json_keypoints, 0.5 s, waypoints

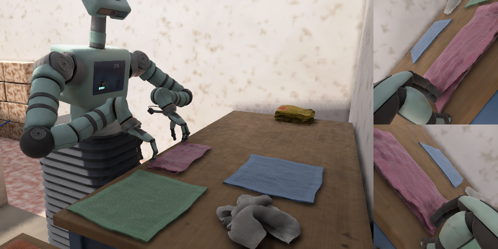R 376 -131 833, 4 1 -100, 99 12 4, 30, tips 13 18 104, 18 61 106, 4 60 106. L 365 128 832, 4 0 -100, -100 7 -4, 30, tips 12 -18 105, 17 -61 106, 3 -61 105. Base. Camera 962 -966 1214, -44 86 -25, 89 46 1
{"right": {"points": [371.5, -132.1, 952.5, 351.4, -133.9, 831.6, 400.7, -128.1, 833.5], "thumb": [13.1, 18.1, 104.1], "index": [18.0, 60.5, 105.6], "middle": [3.8, 60.3, 105.6]}, "left": {"points": [359.8, 128.0, 952.0, 339.7, 129.3, 831.1, 389.3, 125.8, 833.0], "thumb": [12.4, -18.2, 104.7], "index": [17.3, -60.6, 105.7], "middle": [3.2, -60.6, 105.4]}, "base": [0.0, 0.0, 0.000]}

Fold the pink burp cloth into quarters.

{"right": {"points": [402.8, -130.5, 1006.7, 377.9, -133.1, 886.7, 427.3, -127.2, 886.7], "index": [18.0, 60.6, 105.6], "middle": [3.0, 60.7, 105.9]}, "left": {"points": [391.6, 154.3, 1006.8, 368.0, 161.8, 886.7, 415.4, 146.1, 886.8], "thumb": [12.5, -18.2, 104.7], "middle": [3.0, -60.9, 105.4]}}
